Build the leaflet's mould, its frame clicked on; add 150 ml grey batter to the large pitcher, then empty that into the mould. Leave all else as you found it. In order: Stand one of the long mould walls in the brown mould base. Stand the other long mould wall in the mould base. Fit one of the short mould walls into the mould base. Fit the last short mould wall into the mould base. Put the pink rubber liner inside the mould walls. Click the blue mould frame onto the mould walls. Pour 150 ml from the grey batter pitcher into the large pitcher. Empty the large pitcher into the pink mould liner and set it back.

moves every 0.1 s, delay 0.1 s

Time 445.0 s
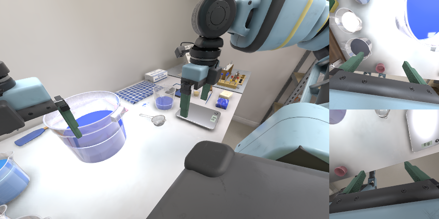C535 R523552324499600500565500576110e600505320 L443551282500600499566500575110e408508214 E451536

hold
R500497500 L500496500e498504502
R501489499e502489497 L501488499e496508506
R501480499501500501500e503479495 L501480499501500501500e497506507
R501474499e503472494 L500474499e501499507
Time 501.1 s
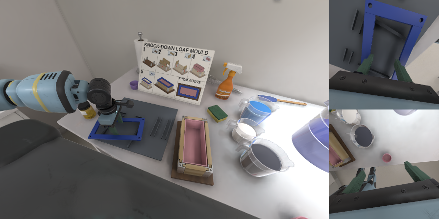C546 R604552257500600501594500467110e624498182 L449615327501600499502499400059e378545303 E520547

L536484492500482500500
L536485491500482500500
L536485491500482499500
L536484491500482499500e530491521
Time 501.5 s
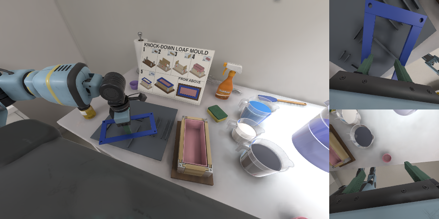C546 R604552257500600501594500467110e624498182 L465608323501600500529499404059e390543313 E520547

L536484491499481500500e532489520
L536485491499481500500e534491519
L536487491500482499500e535492516
L536491491500482500500
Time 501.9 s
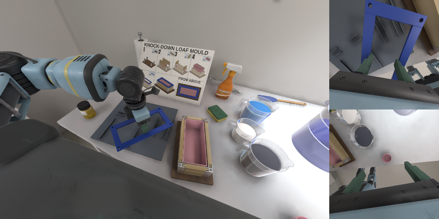C546 R604552257500600501594500467110e624498182 L480602319501600499555499416059e405539321 E520547

L538491492500482499500
L538495491499482499500
L538497491499482500500
L538498491500482500500e541495508
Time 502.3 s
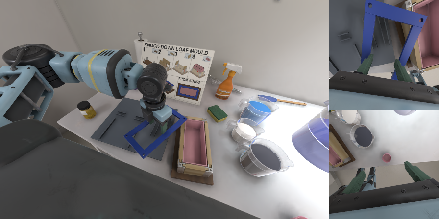C546 R604552257500600501594500467110e624498182 L497599316501600499575499434059e422538327 E520547

L539499491500482500500e539495506
L539499491500482499500e540498503
L539499490500481499500e539499501
L538500491499482500500e539499499
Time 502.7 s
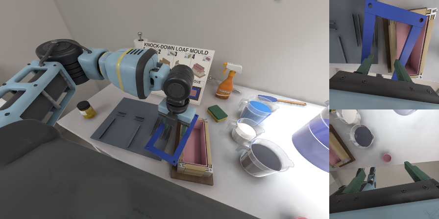C546 R604552257500600501594500467110e624498182 L514598312501600500591499458059e440536328 E520547

L536501492499483500500
L533502492500485499500
L521506495500490499500
L509508498500495500500
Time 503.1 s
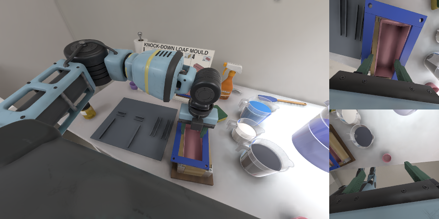C546 R604552257500600501594500467110e623498182 L529599308501600499598499481059e454537327 E520547

L502506500
hold
hold
hold
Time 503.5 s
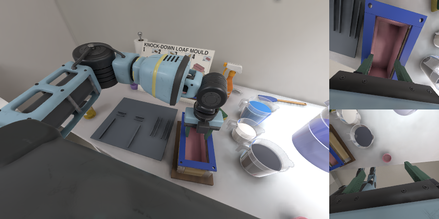C546 R604552257500600501594501467110e624498182 L530601308501600499599499483059e455538327 E520547

hold
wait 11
L500504500501500501500
L500508501
L501508501500501501500
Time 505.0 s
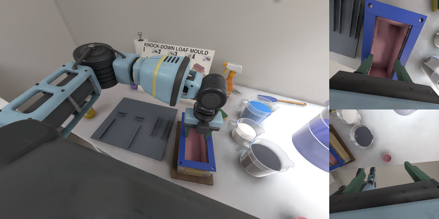C546 R604552257500600501594501467110e624498182 L530603308500600500599500483059e456539327 E520547

L501507501
L500507500
L500506500
L500503500
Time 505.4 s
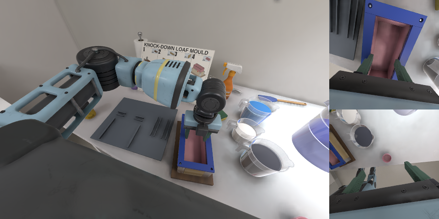C546 R604552257500600501594501467110e624498182 L530606308499600499598501483059e456541327 E520547

hold
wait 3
L500502499
L500503500
L500505500
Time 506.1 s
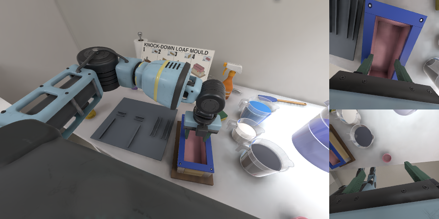C546 R604552257500600501594501467110e624498182 L530606308500600500598500483059e456541327 E520547

L499509500
L499512500
L499516500
hold
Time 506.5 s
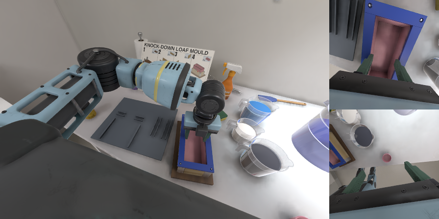C546 R604552257500600501594501467110e624498183 L531607309500600500598500483059e456541327 E520547

hold
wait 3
L499514500
L499513500
L499510500
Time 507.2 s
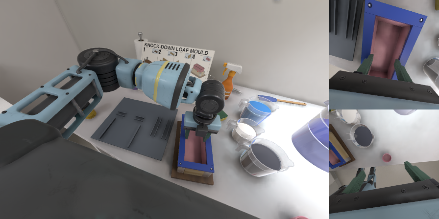C546 R604552257500600501594500467110e624498183 L531607309500600500598500483059e456541327 E520547

L499507500
L499503500
L499499499e502495499
L499498499
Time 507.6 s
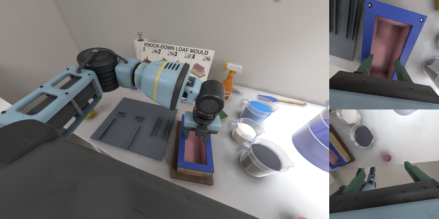C546 R604552257500600501594501467110e624498182 L530606308500600500598500483059e456541327 E520547

hold
hold
hold
L500498499500500501490
L499498499500500501490
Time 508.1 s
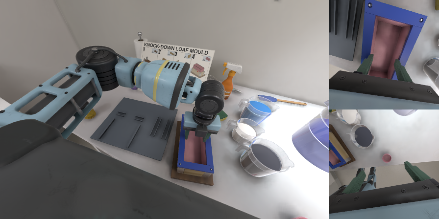C546 R604552257500600501594501467110e624498182 L530606308500600500598500483058e456540327 E520547

L499499500499500501495
hold
hold
hold
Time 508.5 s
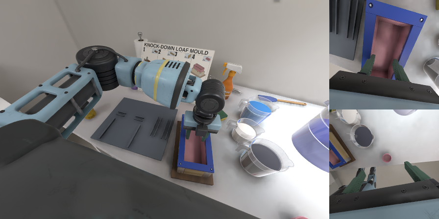C546 R604552257500600501594501467110e624498182 L530606308500600499598500483049e456540327 E520547

hold
hold
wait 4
L501501500
hold
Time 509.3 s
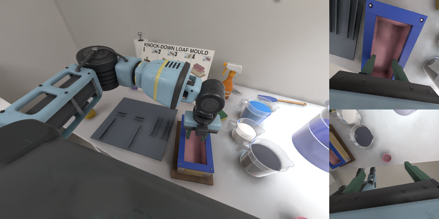C546 R604552257500600501594501467110e624498182 L530606308499600499598500483046e456540327 E520547

hold
hold
L500495500
L500489500
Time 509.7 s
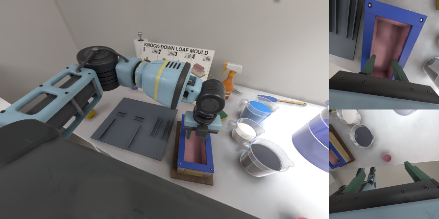C546 R604552257500600501594501467110e624498182 L530605308499600499598500483046e456540327 E520547

L500482500
L500478500
L500480499
L500487500
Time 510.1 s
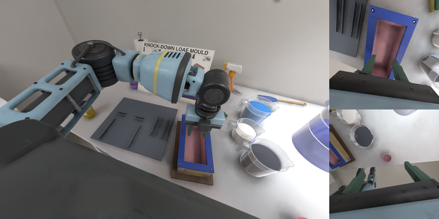C546 R604552257500600501594501467110e624498182 L530597308500600499598500483046e456536327 E520547

L499494500
L500498500
L500500500
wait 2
B499499501
B499496502
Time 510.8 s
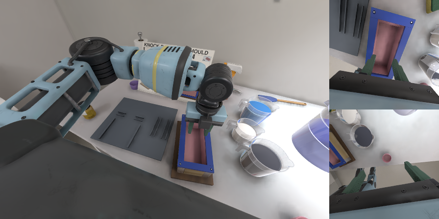C546 R604552257500600501594501467110e624498182 L530595308499600499598500483046e455535326 E520547

B498492504
B497488506
B495485507
B495482508
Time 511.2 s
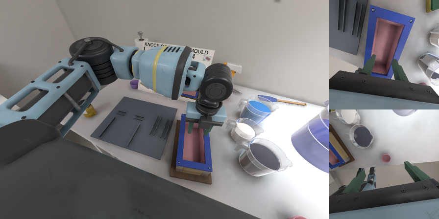C546 R604552257500600501594500467110e625498182 L530595308500600499598500483046e456535326 E520547

B494479510
B493477511
B492474512
B492471514
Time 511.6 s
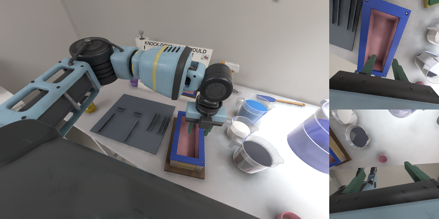C546 R604552257500600501594500467110e625498182 L530595308499600499598500483046e456535325 E520547

B492469515
B491468515
B490466516
B490464517
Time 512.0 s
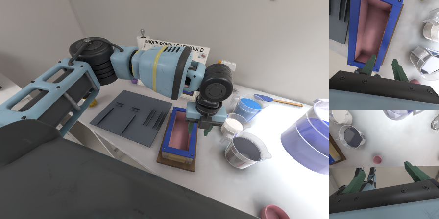C546 R604552257500600501594500467110e625498182 L530595308499600499598500483046e456535325 E520547

B490463518
B490462518
B489461518
B489461519
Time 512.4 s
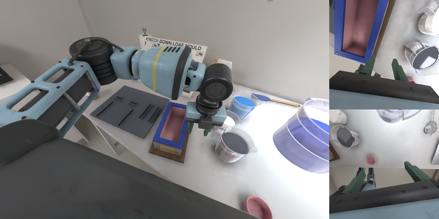C546 R604552257500600501594500467110e626498182 L530595308499600499598500483046e457535325 E520547

B489461519
B489462518
B489462518
B490463518
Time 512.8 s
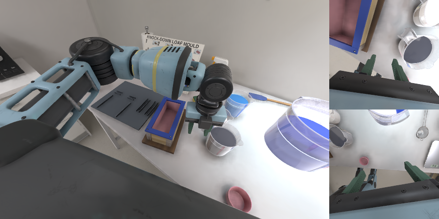C546 R604552257500600501594501467110e626498182 L530595308499600499598500483046e456535325 E520547

B490464517
B490465516
B491467516
B492469515
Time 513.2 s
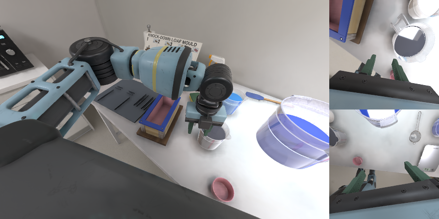C546 R604552257500600501594500467110e625498182 L530595308499600499598500483046e456535325 E520547

B492471514
B492473513
B493476511
B494479510
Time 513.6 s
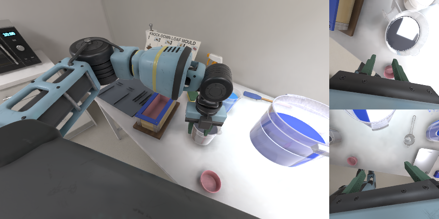C546 R604552257500600501594501467110e625498182 L530595308499600499598500483046e456535326 E520547

B495481509
B495484508
B496488506
B497491504
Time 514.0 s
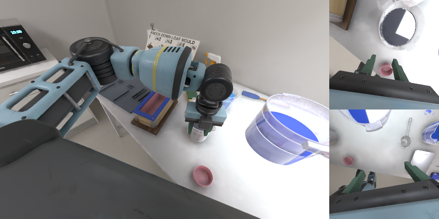C546 R604552257500600501594501467110e624498182 L530595308499600499598501483046e455535326 E520547

B499495502
B500498501
hold
hold
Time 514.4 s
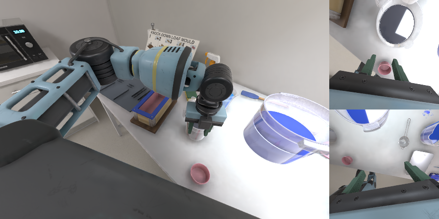C546 R604552257500600501594501467110e624498182 L530595308499600499598500483046e455535327 E520547

hold
hold
hold
hold
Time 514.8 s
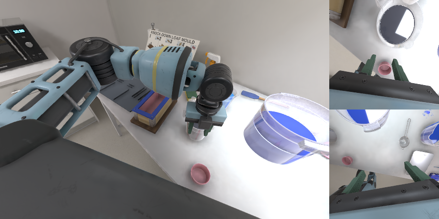C546 R604552257500600501594501467110e624498182 L530595308499600499598500483046e455535327 E520547

E499500
E485502
E457505
E422508
E392511
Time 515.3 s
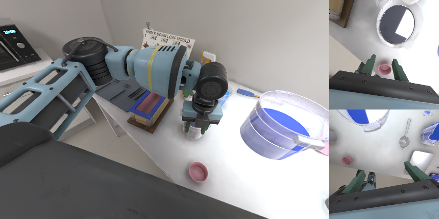C547 R600552267500600501597501476110e628498195 L522595311500600499600500493046e446535322 E514547

E376513
E377513
E396511
E429508
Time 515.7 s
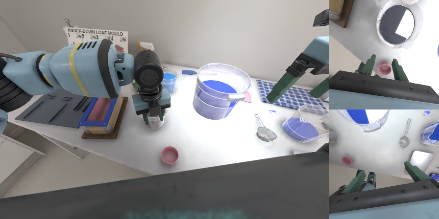C550 R569551312499600500596501527110e628497263 L480594312500600499591500542046e408534284 E485550

hold
hold
hold
hold
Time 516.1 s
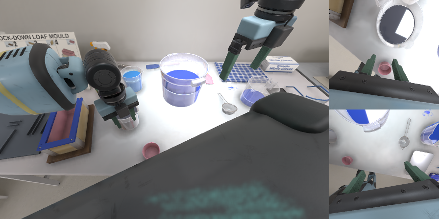C551 R553550324499600500590501544110e620496286 L465594307500600499581500558046e400533266 E474552

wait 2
R501500500
R505502503500499500500 L497500502499498499500
R511506507500497500500 L492500504498495498503
R521511512500495500500 L487500507496492497500
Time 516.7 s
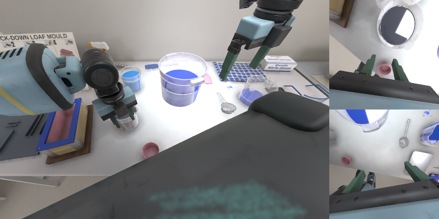C551 R555552325499600500589501546110e622499286 L463594308502600498579500561047e399534266 E474552

R530515517500493500500 L483500509495490496504
R537518521500492500500 L479500512494487494500
R539519522500492499500 L476500514493484493500
R539519522500491499500e515537499 L475500515493484492500
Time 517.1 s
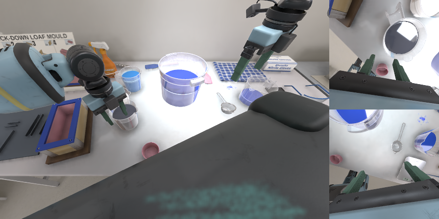C551 R570559334499600500583501556110e630516287 L454594313511599490566500575051e394537263 E474552

R540520523500491499500e511523493 L474499515494484492504
R540520523500491499500 L475499515495484492500
R541519522500491499500 L475500516495484492500
R541518522500491500500 L475499517496484491500
